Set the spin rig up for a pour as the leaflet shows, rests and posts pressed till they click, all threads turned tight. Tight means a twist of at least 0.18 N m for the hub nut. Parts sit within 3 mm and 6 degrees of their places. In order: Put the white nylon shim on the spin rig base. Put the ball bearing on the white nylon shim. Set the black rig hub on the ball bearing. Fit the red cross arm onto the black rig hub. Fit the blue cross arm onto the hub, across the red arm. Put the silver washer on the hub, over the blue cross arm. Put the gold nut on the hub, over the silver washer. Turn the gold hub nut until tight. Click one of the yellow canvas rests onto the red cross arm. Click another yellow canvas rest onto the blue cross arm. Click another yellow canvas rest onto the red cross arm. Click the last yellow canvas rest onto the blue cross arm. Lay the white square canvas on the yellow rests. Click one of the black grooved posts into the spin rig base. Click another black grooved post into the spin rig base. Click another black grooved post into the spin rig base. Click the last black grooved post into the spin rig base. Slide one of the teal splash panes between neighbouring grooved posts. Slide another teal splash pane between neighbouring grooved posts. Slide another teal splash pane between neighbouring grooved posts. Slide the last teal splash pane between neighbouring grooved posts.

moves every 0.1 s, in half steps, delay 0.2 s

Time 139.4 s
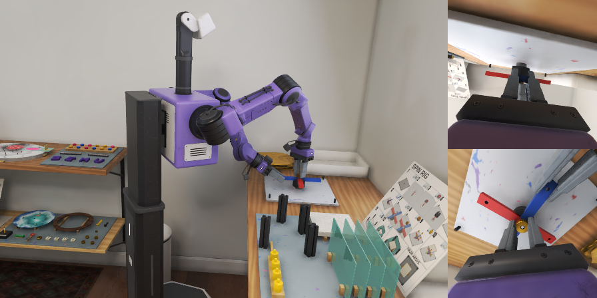C516 R593644655499600500444499583025e559542595 L575649656585553495506500600019e499573722

R502498498498650498500
R502498498498650500500e464486544
R502498496498650500500
R502498496498650500500
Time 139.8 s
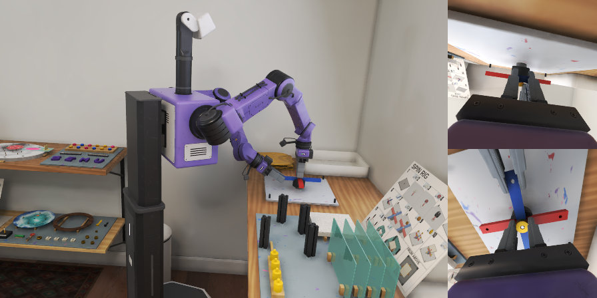C516 R593644655499600501519499598025e553538601 L575649656585553495506500600019e499573722

R502498496498650500500
R500498496496650500500
R500498496496650500500e464498544
R500498496496650500500
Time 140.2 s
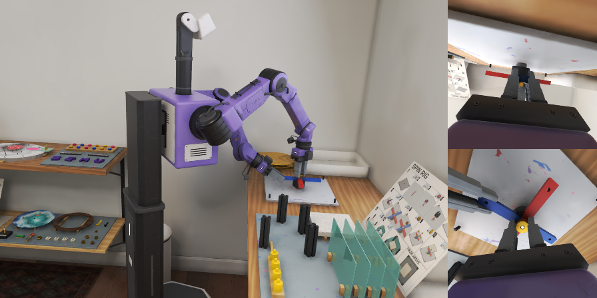C516 R593644655499600501588500548025e546536609 L575649656585553494507500600019e499573722

R500498496498644500500
R500498496498608500500
hold
hold
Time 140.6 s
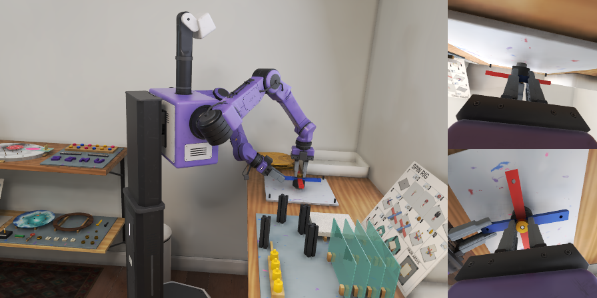C516 R593644655500600501597500475025e541536615 L575649656585553494507500600019e499573722

hold
R498498496498502500500
hold
hold
